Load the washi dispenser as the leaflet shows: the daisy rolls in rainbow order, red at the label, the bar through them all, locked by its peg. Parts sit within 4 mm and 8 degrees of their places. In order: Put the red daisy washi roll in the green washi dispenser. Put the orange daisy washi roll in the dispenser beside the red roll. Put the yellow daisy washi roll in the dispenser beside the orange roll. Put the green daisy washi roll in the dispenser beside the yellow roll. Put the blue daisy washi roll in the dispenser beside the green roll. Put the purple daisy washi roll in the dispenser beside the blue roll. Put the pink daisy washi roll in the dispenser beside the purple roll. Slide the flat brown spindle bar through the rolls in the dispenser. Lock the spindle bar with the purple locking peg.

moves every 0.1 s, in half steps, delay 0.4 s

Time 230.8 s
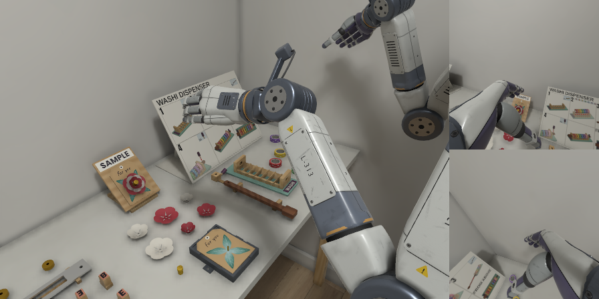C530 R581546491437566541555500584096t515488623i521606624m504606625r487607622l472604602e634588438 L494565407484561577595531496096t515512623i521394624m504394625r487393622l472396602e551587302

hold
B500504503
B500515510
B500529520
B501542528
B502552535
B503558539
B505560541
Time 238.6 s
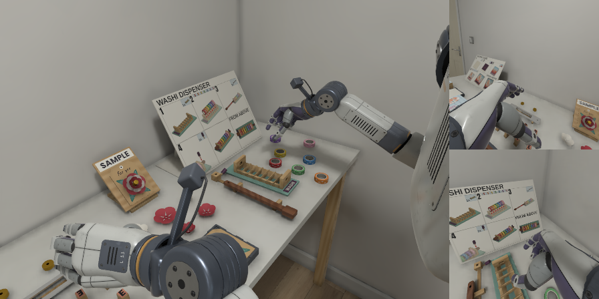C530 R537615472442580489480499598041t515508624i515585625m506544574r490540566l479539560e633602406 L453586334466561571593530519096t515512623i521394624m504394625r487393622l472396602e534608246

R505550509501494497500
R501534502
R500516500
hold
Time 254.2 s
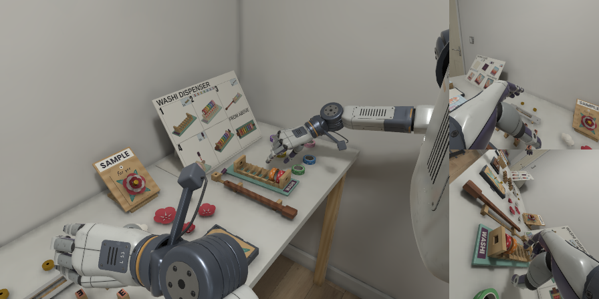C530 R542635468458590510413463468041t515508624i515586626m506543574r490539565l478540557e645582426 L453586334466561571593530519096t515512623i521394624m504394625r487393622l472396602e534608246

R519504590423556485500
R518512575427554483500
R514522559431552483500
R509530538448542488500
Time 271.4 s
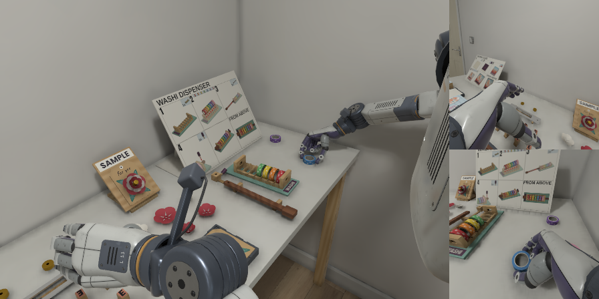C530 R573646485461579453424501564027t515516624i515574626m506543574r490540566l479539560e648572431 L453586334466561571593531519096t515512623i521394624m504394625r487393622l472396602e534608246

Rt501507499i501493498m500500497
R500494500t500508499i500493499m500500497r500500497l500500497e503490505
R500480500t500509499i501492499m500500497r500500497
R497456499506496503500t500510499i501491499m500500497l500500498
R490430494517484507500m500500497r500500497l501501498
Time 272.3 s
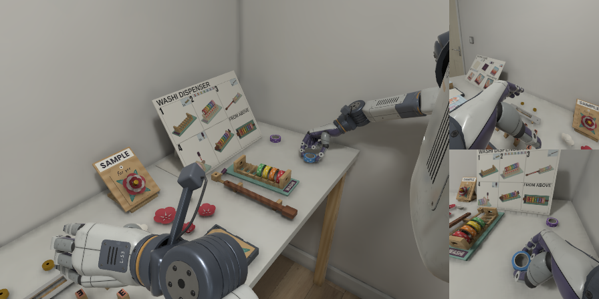C530 R573641485461580455422498563025t515518624i515572625m507543568r490540561l479539555e652568431 L453586334466561571593530519096t515512623i521394624m504394625r487393622l472396602e534608246

R422488458563450516500t500508499i501492499m500501499r499501499l500501500e483538489
R418498454565450515500t500509499i501491499l500501499e477540492
R418498454565450515500m500500498r500501498e474538494
R419500456565452515500i501491498e472536495
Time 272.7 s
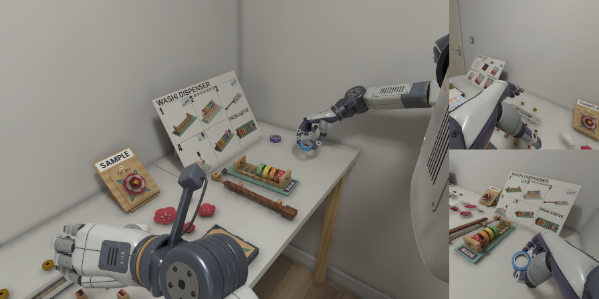C530 R565628481465590473409474533026t515517624i515573625m507544566r491541559l479540553e654568430 L453586334466561571593530519096t515512623i521394624m504394625r487393622l472396602e534608246

R418502454567454514500r500501498l500500499
R420502455569456513500
R424502457569456510500
R430504461569456510500
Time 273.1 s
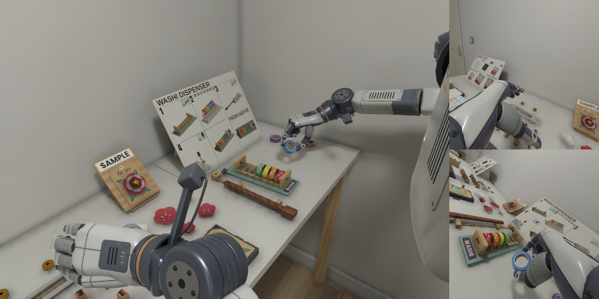C530 R548627473460592502409461486026t515518624i515572626m507544564r490542558l478541552e649575428 L453586334466561571593531519096t515512623i521394624m504394625r487393622l472396602e534608246

R442512465568458508500
R456524474566460507500e477526492
R473528483551470506500e484522491
R486528492530482504500
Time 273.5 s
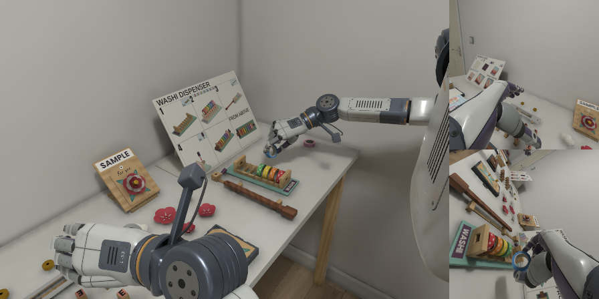C530 R532627465449581529423472442026t514517624i515572625m507544564r490542556l478541551e643581428 L453586334466561571593530519096t515512623i521394624m504394625r487393622l472396602e534608246

R496520497513492502500t501507499i501494499
Rt501505500i501496500m500500501r500500501l501500501
Rm500500503r500499503l501499502
R500500500500500500500t500505499l501499503
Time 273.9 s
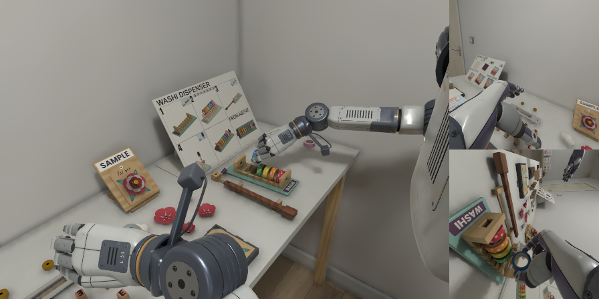C530 R524631461436563545441497419026t514517624i515572625m507544564r490542556l478541551e639586426 L453586334466561571593530519096t515512623i521394624m504394625r487393622l472396602e534608246

Rm500500503
hold
hold
R500516500500502500500
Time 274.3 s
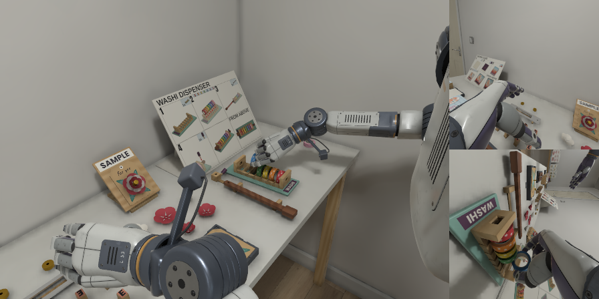C530 R523633461435561545443500418026t515517625i515573626m507544565r490542558l479541553e638587426 L453586334466561571593531519096t515512623i521394624m504394625r487393622l472396602e534608246

R498530501
R498536501501502502500
R498530501
R500522500
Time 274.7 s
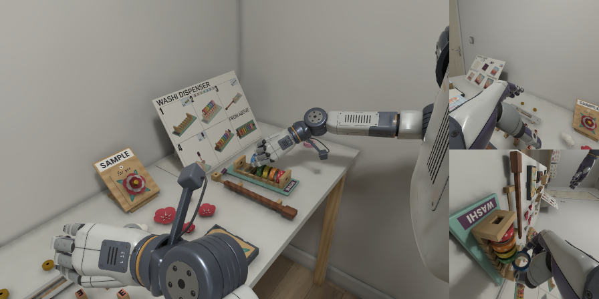C530 R523633461435561545443500418026t515517624i515573626m507544567r490541559l479540554e638587425 L453586334466561571593531519096t515512623i521394624m504394625r487393622l472396602e534608246

R500514500
hold
hold
hold
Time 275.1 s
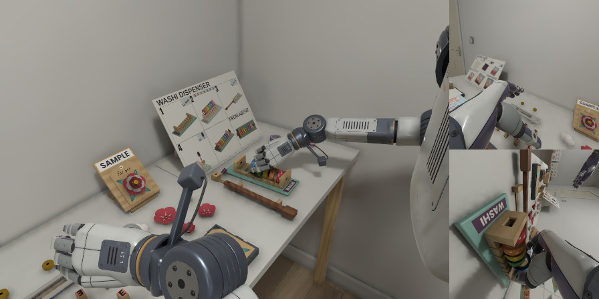C530 R523639461435560546442500419026t515517624i515573626m507544568r490541559l479540554e636591422 L453586334466561571593530519096t515512623i521394624m504394625r487393622l472396602e534608246

R501502502t500503500i500496499r500500501
Rt500501500i500499500r500500501
R501500502t500499500i500501500r500500499
R501494502t500497500i500504500r500500499
R503484501t500495500i500505500
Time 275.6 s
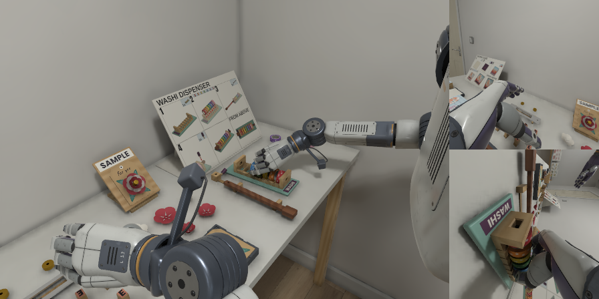C530 R523641461435560546442500419026t515517624i515573626m507544568r490541559l479540554e636591422 L453586334466561571593530519096t515512623i521394624m504394625r487393622l472396602e534608246

R501476502497504499500t500490500i500512500m500499503r500500502l500500502
R501472506488516500500t500494500i500509500m500499505r500499505l500500503
R502472512478530501500m500500505
R506480524464548501500m500500504r500499503
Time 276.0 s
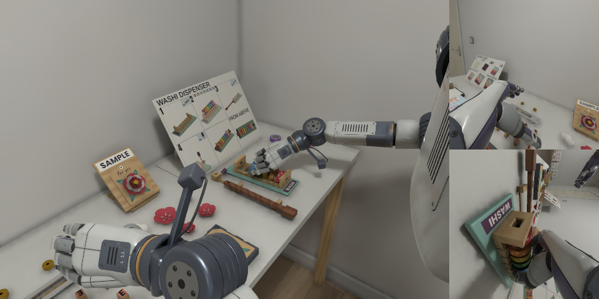C530 R523640462435560546442500419029t515515624i515575626m507544568r490541559l479540554e636591422 L453586334466561571593530519096t515512623i521394624m504394625r487393622l472396602e534608246

R511490537452562504500r500500502l500500502
R517496552447570506500r500500502
R521496564447572511500
R523496572449574514500l500499501
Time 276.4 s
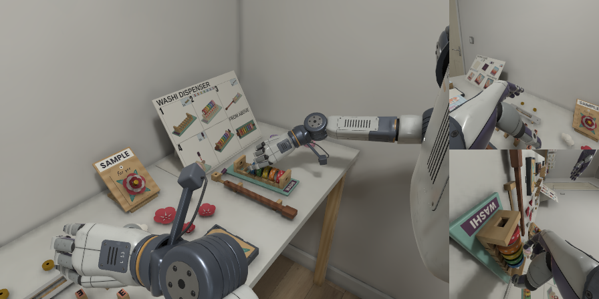C530 R524635464442565548431492428041t515508624i515585626m507544572r490540564l479540557e639588424 L453586334466561571593530519096t515512623i521394624m504394625r487393622l472396602e534608246

R524498573451574518500
R527498574452574520500
R529500573451574522500
R530500575453576526500e410578424
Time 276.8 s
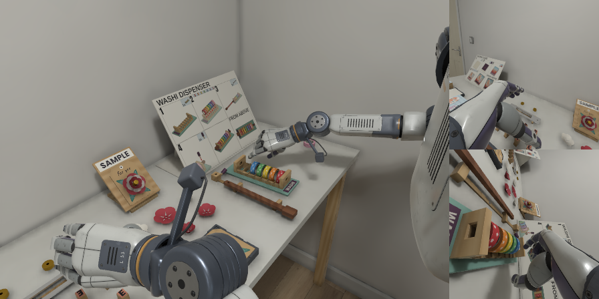C530 R528634474461580545408470474041t515508624i515585626m507543574r490540566l478540559e639589422 L453586334466561571593530519096t515512623i521394624m504394625r487393622l472396602e534608246

R530502575455576527500e393568429
R530502575457576530500
R530502572461576533500
R530504572462578535500
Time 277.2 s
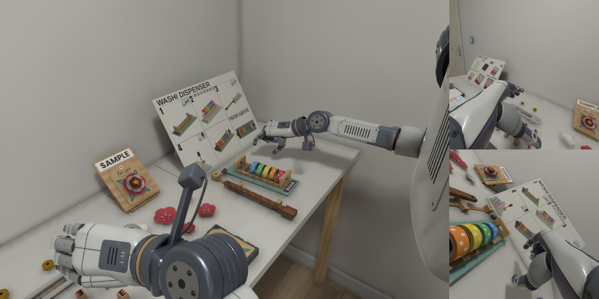C530 R534634489468588534415457532041t515508624i515585626m507543574r490540566l478539559e628603410 L453586334466561571593531519096t515512623i521394624m504394625r487393622l472396602e534608246

R530506570465578535500e378510482
R529504569468578538500e381496495
R531504570470578541500
R527504563473578542500
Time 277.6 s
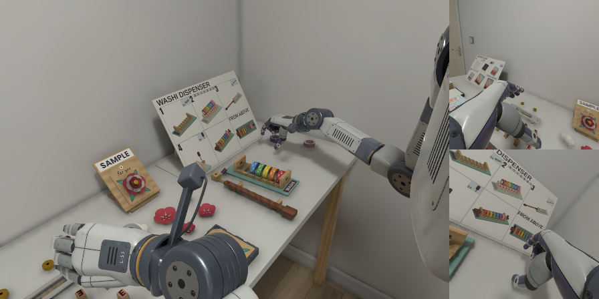C530 R540634503464590526455459579041t515508624i515585626m507543574r490540566l478539559e605611401 L453586334466561571593531519096t515512623i521394624m504394625r487393622l472396602e534608246

R523508554476578543500
R515518540479574541500
R511528528483568539500
R503532514489546526500
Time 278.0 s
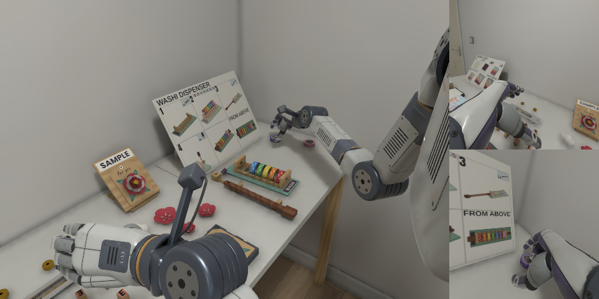C530 R546634518453584528512475596041t515508624i515585626m507543574r490540566l478539559e581608401 L453586334466561571593531519096t515512623i521394624m504394625r487393622l472396602e534608246

R498526505495524512500
R498516501
hold
R499502498
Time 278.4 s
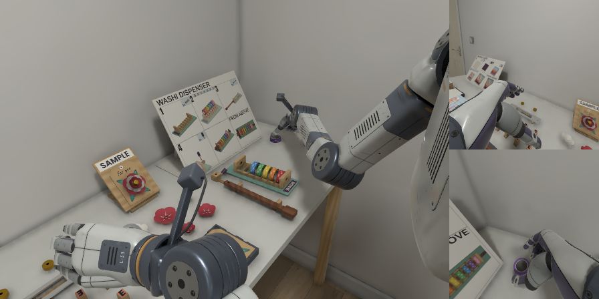C530 R549638526447574542560497580041t515508624i515585626m507543574r490540566l478539559e560598403 L453586334466561571593530519096t515512623i521394624m504394625r487393622l472396602e534608246

hold
hold
hold
R499514498501502502500t500505500i500497499
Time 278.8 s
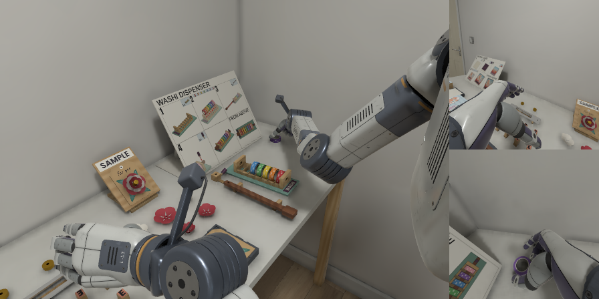C530 R549640526448573544564499576041t515508624i515585626m507543574r490540566l478539559e558597404 L453586334466561571593531519096t515512623i521394624m504394625r487393622l472396602e534608246

R497528499
R497534499t500505500i500496500
R500526500t500504500i500494500
R502516499t500503500
Rt500503500i500495500
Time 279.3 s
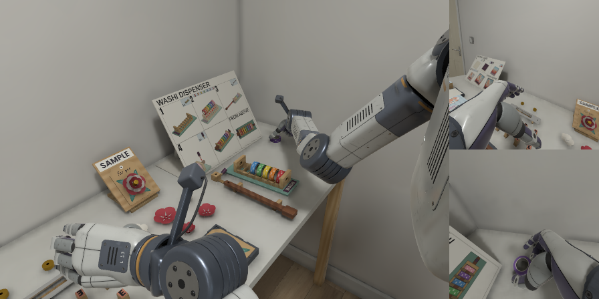C530 R549642526448573545565500576038t515510624i515584625m507543574r490540566l478539559e559597404 L453586334466561571593531519096t515512623i521394624m504394625r487393622l472396602e534608246

Rt500504500i500495500
hold
Rt500504500i500495500
Rt499500500i500501500
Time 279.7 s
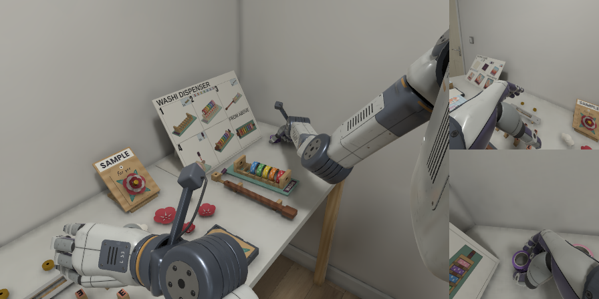C530 R549646526448573545565500576031t515515624i515577625m507543574r490540566l478539559e559598404 L453586334466561571593531519096t515512623i521394624m504394625r487393622l472396602e534608246

Rt499504500i500496500r500500499
Rt500509499i501492499m500500497r500500497l501500497
hold
Rt500510499i501491499m500500497r500500497
Rm500500497r500500497l501501498
Rt499508499i500492499m500500497l501501498
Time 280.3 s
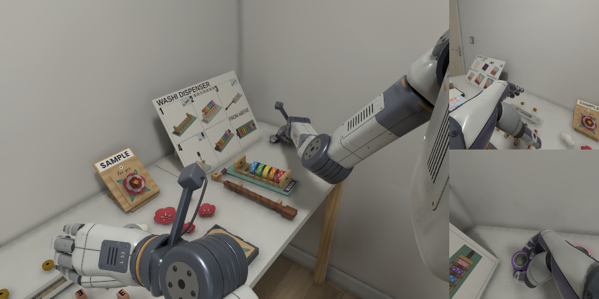C530 R549646526448573545565500576027t516517624i515574625m507543574r490540566l478539559e559598404 L453586334466561571593530519096t515512623i521394624m504394625r487393622l472396602e534608246

Rt499505499i500495499m500500497r500500497l500500498
Rm500500497r500501498l500500498
hold
Rm500501500l500501500
R500498500
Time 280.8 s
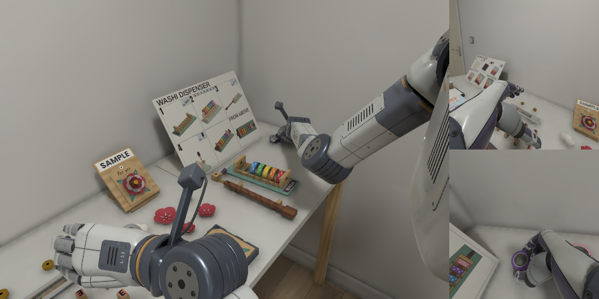C530 R549646526448573545565500576026t516518624i515573626m507543568r490540560l479540555e559598404 L453586334466561571593530519096t515512623i521394624m504394625r487393622l472396602e534608246

R500488500
R500470500499498498500
R499444498501484490500
R493428492506468481500
R489432481510446469500
R480450468515430460500
